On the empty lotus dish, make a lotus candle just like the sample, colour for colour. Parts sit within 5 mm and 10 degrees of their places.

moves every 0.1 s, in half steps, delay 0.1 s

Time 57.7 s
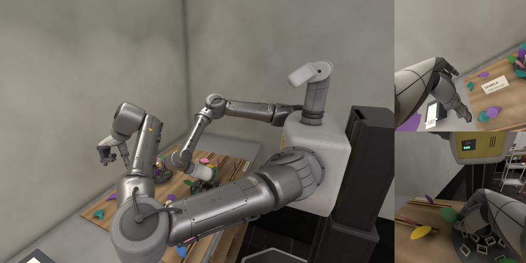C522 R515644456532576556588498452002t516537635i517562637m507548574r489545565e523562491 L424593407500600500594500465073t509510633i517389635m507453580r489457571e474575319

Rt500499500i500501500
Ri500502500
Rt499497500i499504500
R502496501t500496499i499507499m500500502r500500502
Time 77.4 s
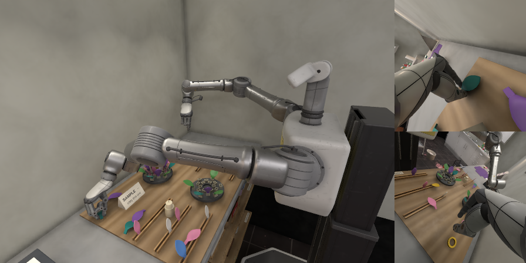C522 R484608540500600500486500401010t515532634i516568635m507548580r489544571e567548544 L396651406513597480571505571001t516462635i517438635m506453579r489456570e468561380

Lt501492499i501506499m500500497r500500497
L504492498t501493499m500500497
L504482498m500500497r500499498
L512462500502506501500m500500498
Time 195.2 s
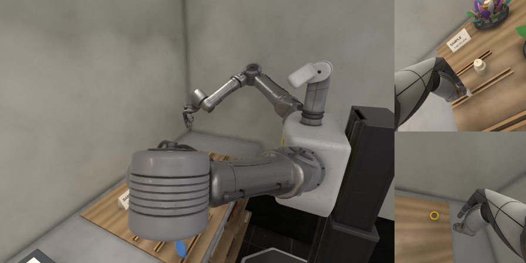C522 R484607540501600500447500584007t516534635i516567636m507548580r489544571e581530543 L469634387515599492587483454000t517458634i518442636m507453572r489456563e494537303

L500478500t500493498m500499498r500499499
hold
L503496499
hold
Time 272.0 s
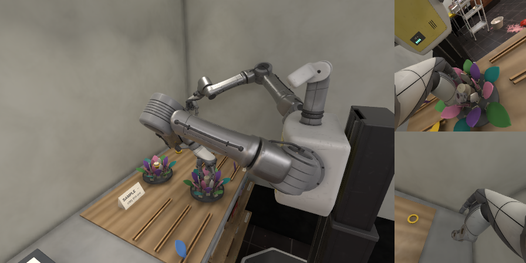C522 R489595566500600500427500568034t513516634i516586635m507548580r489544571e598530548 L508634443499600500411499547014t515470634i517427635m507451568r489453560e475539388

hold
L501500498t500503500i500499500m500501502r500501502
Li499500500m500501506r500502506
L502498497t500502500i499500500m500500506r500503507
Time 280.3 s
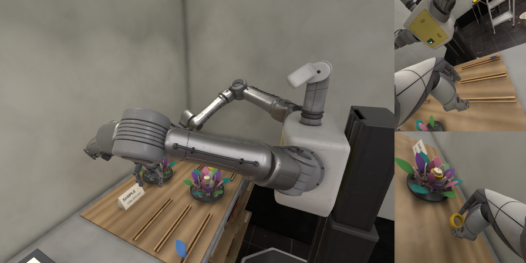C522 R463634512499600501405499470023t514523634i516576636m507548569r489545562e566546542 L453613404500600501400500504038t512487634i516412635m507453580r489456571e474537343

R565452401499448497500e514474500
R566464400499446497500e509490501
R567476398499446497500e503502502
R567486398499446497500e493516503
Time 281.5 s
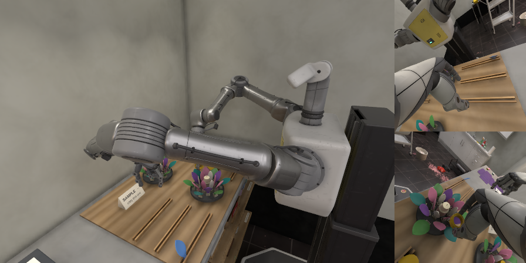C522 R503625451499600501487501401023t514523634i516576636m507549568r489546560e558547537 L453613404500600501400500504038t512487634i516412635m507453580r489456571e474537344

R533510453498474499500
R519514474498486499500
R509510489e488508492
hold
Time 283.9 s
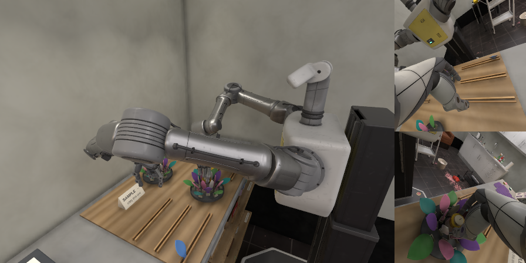C522 R508635443501600500504500400023t514523634i516576636m507549568r489546560e552555534 L453613404500600501400500504038t512487634i516412635m507453580r489456571e474537343

hold
Rt500505499i500495499
R502500501t500499500i500499500
Ri500501500
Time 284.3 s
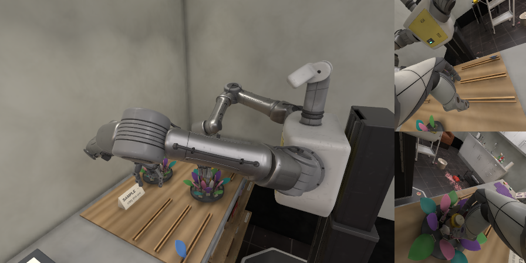C522 R508635443501600500504500400025t514522634i516577636m507549568r489546560e552555534 L453613404500600501400500504038t512487634i516412635m507453580r489456571e474537343

hold
R503498499t500499500i500501500
Ri500501500
Rt499496500i500504500
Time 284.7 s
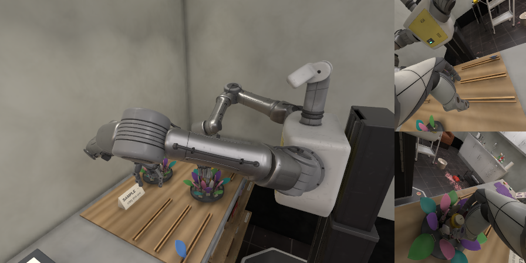C522 R508636443501600500504500400027t514520634i516578636m507549568r489546560e552555534 L453613404500600501400500504038t512487634i516412635m507453580r489456571e474537343

hold
Rt500499500i500503500m500499505r500498505
Rm500499506r500499506
R502496501m500499506r500499506
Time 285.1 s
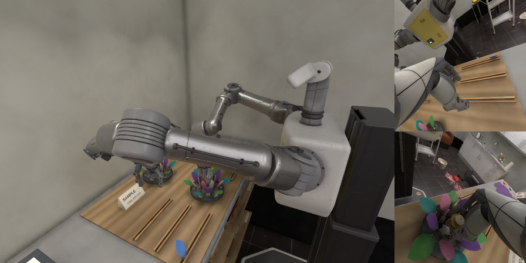C522 R508636443501600500504500400030t513518634i516582636m507548572r489544565e552555534 L453613404500600501400500504038t512487634i516412635m507453580r489456571e474537343

R502494501m500500505r500499504
R503488499m500500505r500499504
R504480501
R504466501m500500502r500500502e506480499
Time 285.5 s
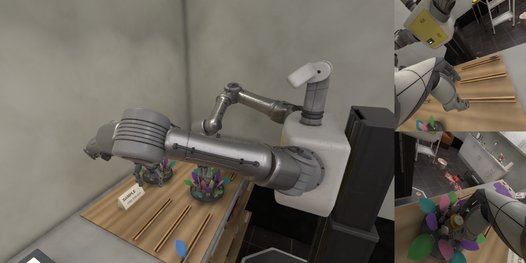C522 R508633443501600500504500400030t513518634i516582636m507547578r489543570e552554534 L453613404500600501400500504038t512487634i516412635m507453580r489456571e474537343

R504448501m500500501
R503450499m500500501r500500501
R502472501
R502492501
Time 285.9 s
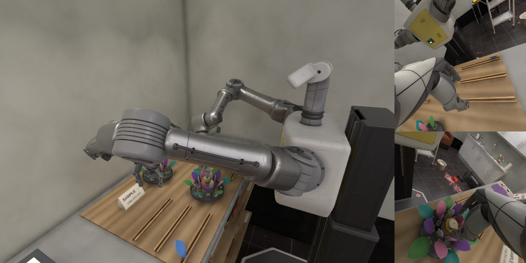C522 R508625443501600500504500400030t513518634i516582636m507547580r489543571e554549534 L453613404500600501400500504038t512487634i516412635m507453580r489456571e474537343

hold
hold
R503486507
R504476519
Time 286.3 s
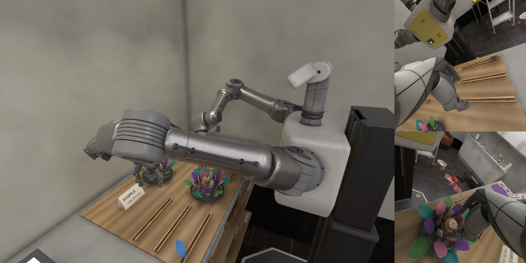C522 R508624443501600500504500400030t513518634i516582636m507547580r489543571e555549535 L453613404500600501400500504038t512487634i516412635m507453580r489456571e474537344

R503470554
R502470588e553500539
R503474612
R503478624
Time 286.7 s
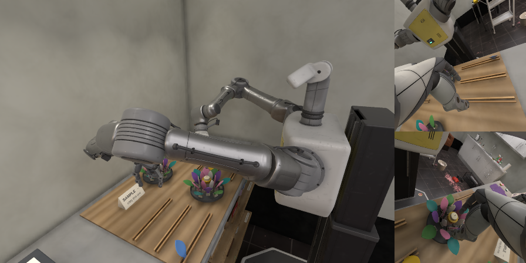C522 R508618459500600500504500400030t513519634i516582636m507547580r489543571e565548542 L453613404500600501400500504038t512487634i516412635m507453580r489456571e474537344

R504484629e566516541
R503486631e562510533
R503488631e556508527
R502486628
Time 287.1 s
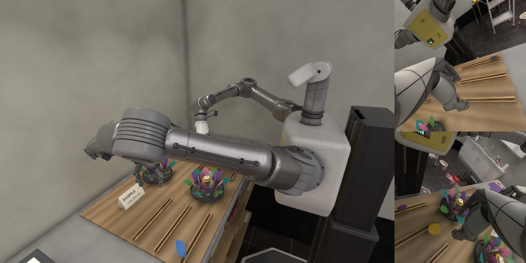C522 R508615486500600499504499400030t513519634i516582636m507547580r489543571e579550550 L453613404500600501400500504038t512487634i516412635m507453580r489456571e474537343

R504486622
R503486609
R502490580e514502504
R502492552
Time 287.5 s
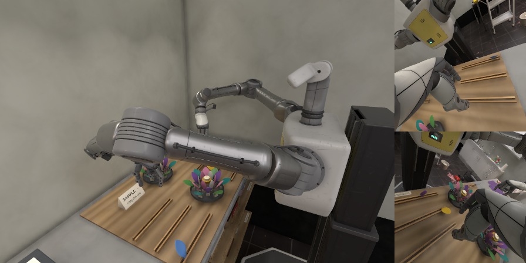C522 R508613508500600499504499400030t513519634i516582636m507547580r489543571e587552554 L453613405500600500400500504038t512487634i516412635m507453580r489456571e474537343

R502496523
hold
hold
hold
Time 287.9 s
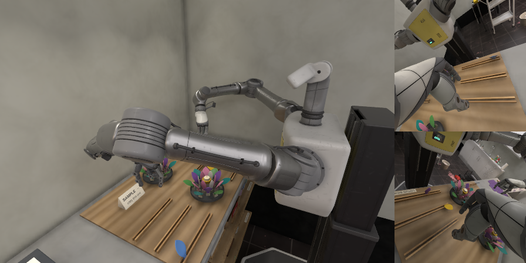C522 R508613511501600500504500400030t513519634i516582636m507547580r489543571e587552554 L453613405500600501400500504038t512487634i516412635m507453580r489456571e474537343

hold
hold
hold
R501498498
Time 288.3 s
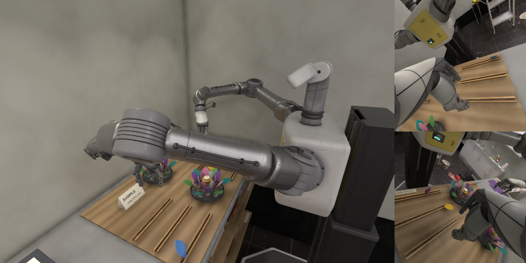C522 R508613511501600500504500400030t513519634i516582636m507547580r489543571e587552554 L453613405500600501400500504038t512487634i516412635m507453580r489456571e474537343

hold
hold
hold
hold
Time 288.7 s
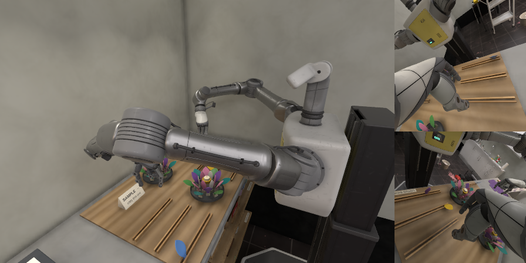C522 R508613511501600500504500400030t513519634i516582636m507547580r489543571e587552553 L453613405500600501400500504038t512487634i516412635m507453580r489456571e474537343

done
